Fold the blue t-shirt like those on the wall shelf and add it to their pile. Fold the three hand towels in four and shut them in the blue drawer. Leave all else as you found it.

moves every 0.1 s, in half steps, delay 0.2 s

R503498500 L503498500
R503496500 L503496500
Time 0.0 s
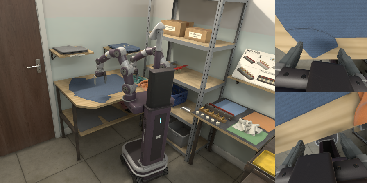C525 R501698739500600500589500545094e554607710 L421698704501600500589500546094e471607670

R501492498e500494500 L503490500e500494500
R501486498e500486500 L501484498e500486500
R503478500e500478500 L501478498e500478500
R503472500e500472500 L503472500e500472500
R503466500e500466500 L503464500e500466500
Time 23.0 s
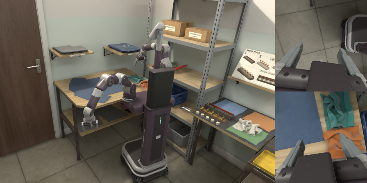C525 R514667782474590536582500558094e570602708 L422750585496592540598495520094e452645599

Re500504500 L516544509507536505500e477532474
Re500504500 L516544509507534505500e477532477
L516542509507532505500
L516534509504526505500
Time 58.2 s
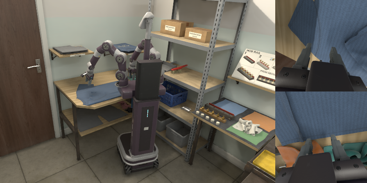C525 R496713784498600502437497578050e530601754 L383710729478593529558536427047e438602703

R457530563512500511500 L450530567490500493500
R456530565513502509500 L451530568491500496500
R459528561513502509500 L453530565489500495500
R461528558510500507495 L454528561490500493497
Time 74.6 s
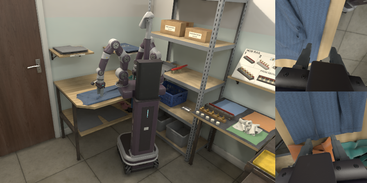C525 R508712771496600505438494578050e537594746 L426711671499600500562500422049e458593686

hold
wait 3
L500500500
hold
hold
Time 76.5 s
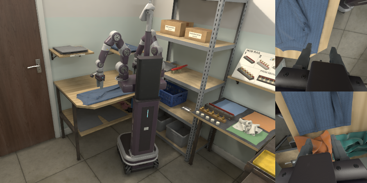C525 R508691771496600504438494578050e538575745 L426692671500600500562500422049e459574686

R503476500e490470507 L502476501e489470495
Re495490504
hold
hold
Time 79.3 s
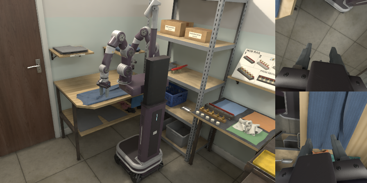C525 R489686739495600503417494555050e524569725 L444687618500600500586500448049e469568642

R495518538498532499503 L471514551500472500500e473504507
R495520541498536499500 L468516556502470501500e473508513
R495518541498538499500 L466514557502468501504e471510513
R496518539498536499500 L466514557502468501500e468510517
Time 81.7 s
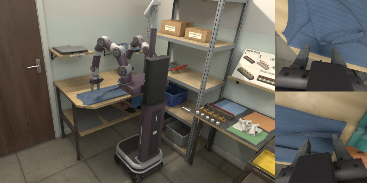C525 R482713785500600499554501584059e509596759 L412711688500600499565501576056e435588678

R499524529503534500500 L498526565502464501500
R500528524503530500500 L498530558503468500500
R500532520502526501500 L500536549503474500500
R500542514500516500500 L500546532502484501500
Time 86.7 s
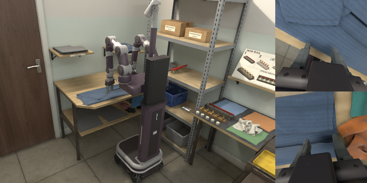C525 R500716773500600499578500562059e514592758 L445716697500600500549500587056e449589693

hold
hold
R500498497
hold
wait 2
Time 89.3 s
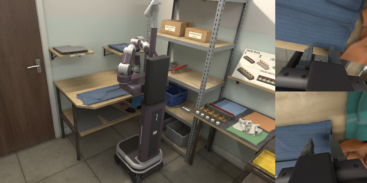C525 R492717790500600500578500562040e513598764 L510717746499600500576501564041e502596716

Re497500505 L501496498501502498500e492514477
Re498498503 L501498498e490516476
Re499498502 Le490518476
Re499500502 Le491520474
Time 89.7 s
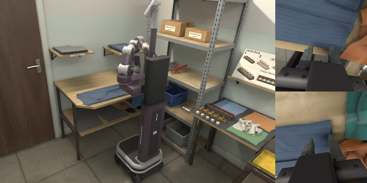C525 R492716790500600500578500562040e513598764 L510717746500600500577500564041e500599711

R498500499e500500503 L504500501e495522479
R497510500e499500502 L526510516500502500500e510530500
R497520505 L544522531500504500500e526540519
R497530505 L550532536
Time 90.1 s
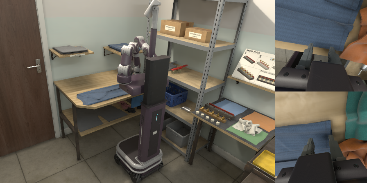C525 R491717790500600500579500562040e512598765 L512718747500600500577500563041e500604707

R501498498 L501498498500500500500
R501482496
hold
L498500496
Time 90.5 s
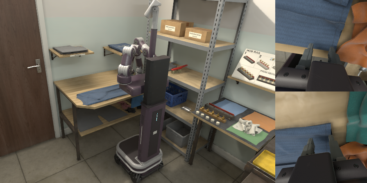C525 R491719791500600500579500562040e512599765 L515719750500600500578501563041e501606709

hold
hold
Re499500502 Le497506493
Re499498502 Le493516483
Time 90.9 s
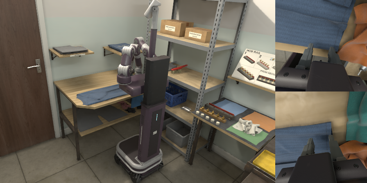C525 R491719790500600500578500562040e512600765 L514719749500600500578501563041e501606709

Re499498502 Le491524474
Re499502502 Le489530470
Re500500500 Le489532470
Re498500499 Le488534472
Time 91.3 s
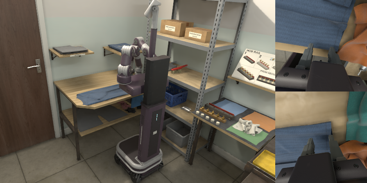C525 R491719790500600500578500562040e512599765 L514719749500600500578501563041e500611704

Re498500499 Le490534473
Re498500499 Le490536473
Re498500499 Le490536476
hold
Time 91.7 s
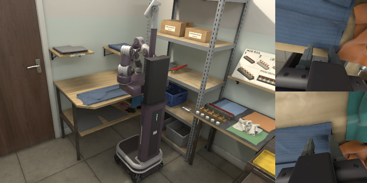C525 R491719790500600500578500562040e512600765 L514719749500600500578501563041e498618698

hold
hold
R498510499 L514510508
R498522499 L526522516e517516527
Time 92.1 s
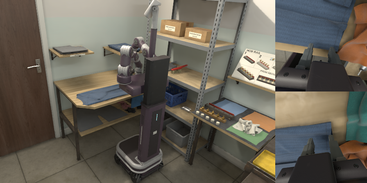C525 R491719790500600500578500562040e512600765 L514719749500600500578501563041e497620696

R498532499 L530534519e523518536
R498536499 L529540518501502498500e525518537
R498538499e493520507 L519542511e516524526
R498534499e492530511 L508538503
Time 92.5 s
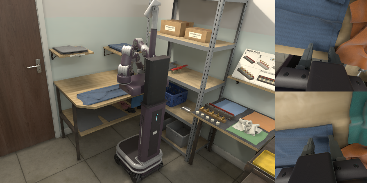C525 R491725790500600500579500562040e510605767 L520726753500600499578501562041e501624703

R500528497e495526511 L501528498503500500500
R500518497e497518508 L501518498
R500508497e498510503 L501510498500500500497
Re499506502 L500506497500500500508
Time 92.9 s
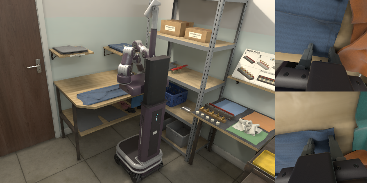C525 R491731791500600500579500562040e508610769 L521732754500600500578500562041e503628705

hold
hold
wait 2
R498506496497500500490 L496504495500500500490
R495506494497500500490 L493504493500500500490
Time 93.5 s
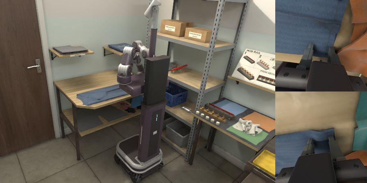C525 R491731790500600501579499562040e508610769 L521732754500600500578500562039e503629705

R493504493499500502490 L493506493500500500490
R494506491500500500490 L491506491499500502490
R494506491500498500493 L491504491499500502491
R494504491497498500490 L490506490500500500490
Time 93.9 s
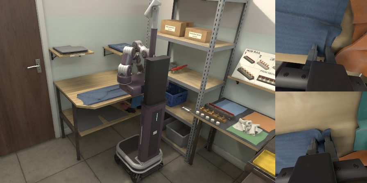C525 R490731790500600501579500562021e508610768 L521732753500600501578499562020e502628705

R494506491497500500492 L491506491500500500494
R493506493500500500494 L490504490499500502495
R491506491500500500500 L490506490
R491506491 L491506491
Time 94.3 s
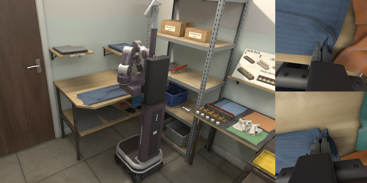C525 R489731789500600501578500562006e507610767 L519732753500600501579499562004e501627704

L493504493
R499506494497500500490
hold
hold
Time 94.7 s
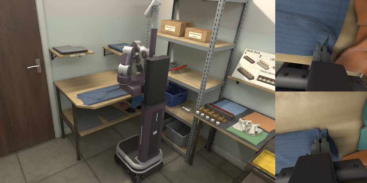C525 R487731788500600501578499562004e506610767 L518732752500600501579500562004e501627704

hold
hold
R496488492 L493486493
R491466489e497492493 L489466487e495462494
R485440487e501482491 L484440484e489440487
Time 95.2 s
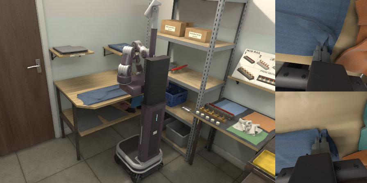C525 R487731788500600500578500562004e506609767 L518732752500600501579500562004e501626703

R483420483e505470486 L481422482e486428482
R479410478 L476412478
R476410475 L475414477
R471414475e509466477 L471416475e477434467
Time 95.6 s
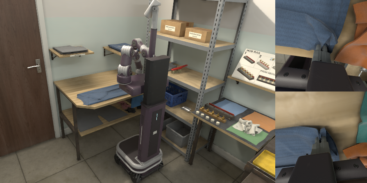C525 R484718786500600500578500562004e508598760 L515719749500600501578500562004e498612699

R469418475e507474480 L469416475e479426470
R467420474e505476479 L465420473e479426470
R465420470e506476477 L465422470e479428468
R463422466e503480478 L463424466e478432465
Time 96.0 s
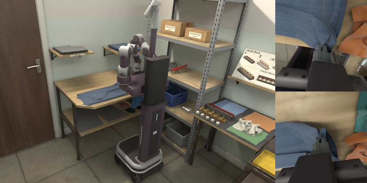C525 R478701781500600499578500562004e511588752 L509702744500600501579499562004e493597691

R461424465e503482478 L460426464e478434462
R456428461e501486478 L454430462e476438461
R455434460e498490482 L454436462e477444459
R462448468e497492480 L462450468e483458466
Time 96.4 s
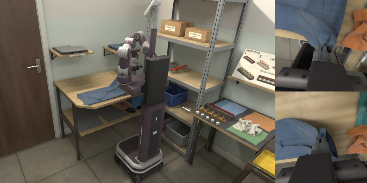C525 R470685774500600500578500562004e512581743 L501686738500600501579499562004e488583682

R473464476 L473464476e489470477
R487480488 L488482486
L496494495
hold
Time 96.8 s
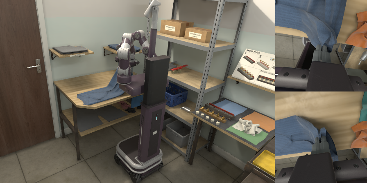C525 R463676768500600500578500562004e512579739 L494677732500600501578499562004e486577677

hold
hold
hold
hold
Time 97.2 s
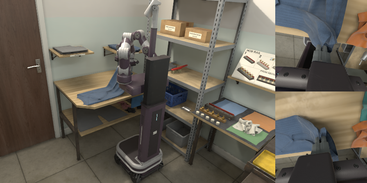C525 R463676768500600500578500562004e512579739 L493677732500600500578500562004e486577677

L501498498
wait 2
B500503500
B500510500
B500521501
B500533501
B500544501
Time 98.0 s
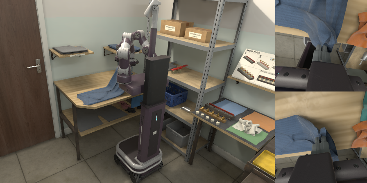C525 R461676767500600499578501562004e508579737 L492677731499600500578501562004e483577674

B500552502
B500559502
B501564502
B501567502
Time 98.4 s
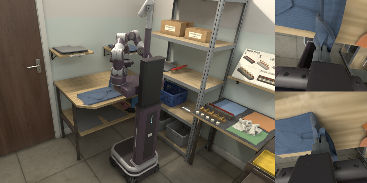C525 R445676755500600500578500563004e491579724 L476677718500600500578500562004e466577661

B500568502
B500567502
B500565502
B500560502
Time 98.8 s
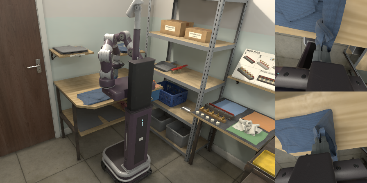C525 R422676737500600500578500563004e469579706 L453677701500600500578500563004e444577643

B500552502
B500543502
B500533501
B500523501
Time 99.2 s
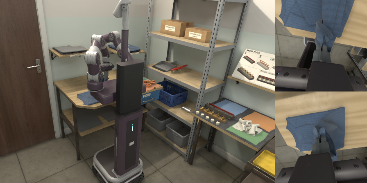C525 R402676721500600500577500563004e451579692 L433677685500600500577500563004e426577629

B500511500
hold
hold
hold
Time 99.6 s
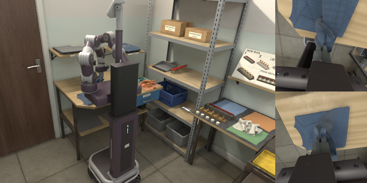C525 R396676716500600500577500563004e446579688 L427677680500600500577500563004e421577626

hold
hold
hold
hold
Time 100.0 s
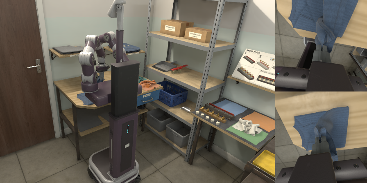C525 R397676717500600500577500563004e446579688 L428677681500600500577500563004e421577625

hold
hold
R493510493 L491512491
R483524486e492506497 L480526483e496496509
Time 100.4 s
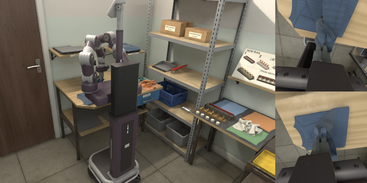C525 R397676717500600500577500563004e446579688 L428677681500600500577500563004e421577625

R472540480500502500500 L469540475500502500500e494494515
R464548474e476518503 L462548470e489494522
R463556473502502501500e459538495 L460556469e488500531
R464558472502502501500 L462558470e488508533
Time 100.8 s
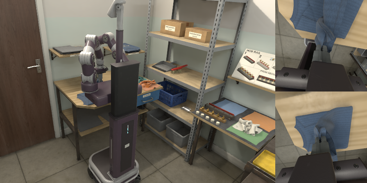C525 R392682714501600499578500563004e440583689 L423683677500600500578500563004e420576629

R465560470 L464560472e487518532
R465560470 L467562471e483524534
R468564472 L468564472
R469566475 L470566473
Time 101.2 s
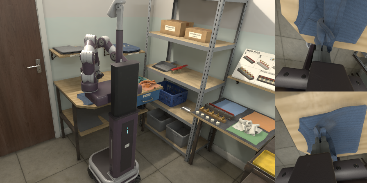C525 R384695708501600500578499562004e431593687 L415696671500600500578500563004e416579636

R472568477 L472566477
R476568478 L475568480
R480570480 L478570482
R483568483 L482568484502502501500
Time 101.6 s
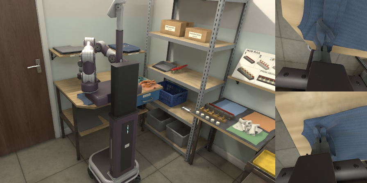C525 R378709703501600500578499562004e423604686 L408710666500600500578500563004e412588644

R487554488 L487554488
R491538491 L490538493
R498520496e494516498 L497520498e497522493
hold
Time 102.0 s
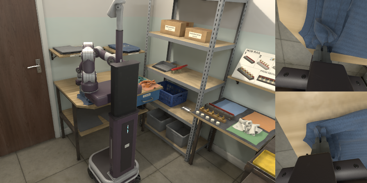C525 R374722700501600500578500562004e419614685 L405723663500600500579500562004e408598650

hold
L501498498
hold
hold
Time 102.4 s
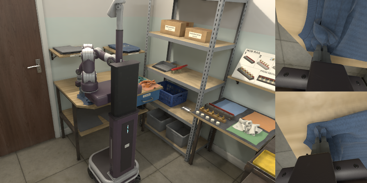C525 R374724700500600500578500562004e419615685 L404725662500600500579500562004e408599648

R501498498
hold
hold
R509480504 L509480504
R516460509 L519460508
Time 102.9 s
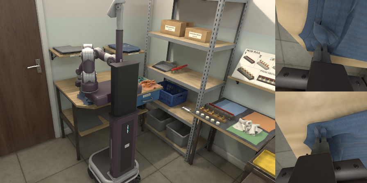C525 R374724700500600500578500562004e419615685 L404725662500600500579500562004e408599648

R525438513 L528440513
R532428518 L533428516
R537422524 L539422521
R539426528 L541426525
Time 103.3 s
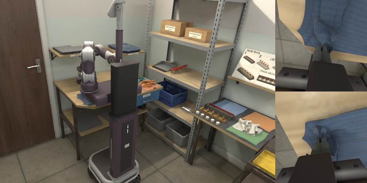C525 R378713702499600500578500562004e423604686 L409714665500600501578500562004e413590643

R543430533 L545430530
R548434537 L550434533
R551436539 L553438536
R553438540 L555440540
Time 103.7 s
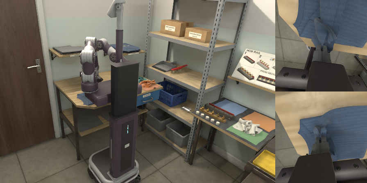C525 R387698709499600500578501562004e432592689 L417699672499600501579500562004e419581636

R556442542 L559444542
R559448545 L560448543
R562456547 L562454544
R566460549 L564460548
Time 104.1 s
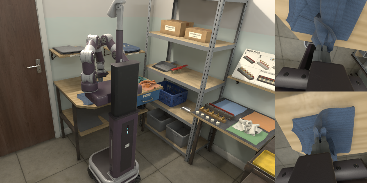C525 R398686718499600500578501562004e443582692 L429687680499600500578500562004e423577635

R567462550 L568464549
R566464549 L567466548
R553472540 L552474537
R536480528 L536482526
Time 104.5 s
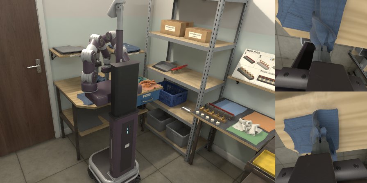C525 R411679728499600500578501562004e453577695 L442680691499600500578501562004e429578639

R518488513 L519490511
hold
R500498497
L500498497
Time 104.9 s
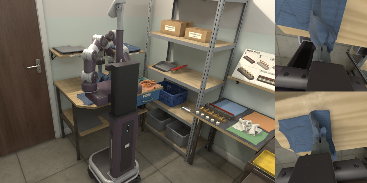C525 R416676732500600500578500562004e456575696 L447677695499600500578501562004e431578641

hold
hold
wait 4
R511486508504500501500 L513486507503500495500
R524472517512500501500 L526470516507500490500
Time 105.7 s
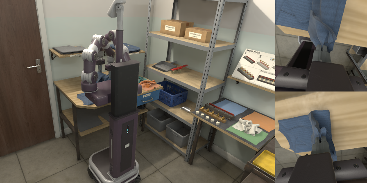C525 R416676732500600500578500562004e456575696 L447677695500600500579500562004e431578641

R539456528519500501500 L540454526510500485500
R549446535522502501500 L550448530513500482500
R554446538523502499500 L553446536514500480500
R556452542524500497500 L555452540514500480500
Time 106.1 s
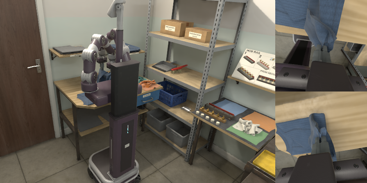C525 R423669738499599511578494562004e463570692 L455669700509599507578489562004e431576639

R561468546521500495500 L559468545515500479500
R564484548519502494500 L563486545515500479500
R559504545513502492500 L559504542514500483500
R548518537509502491500 L549518535511500488500
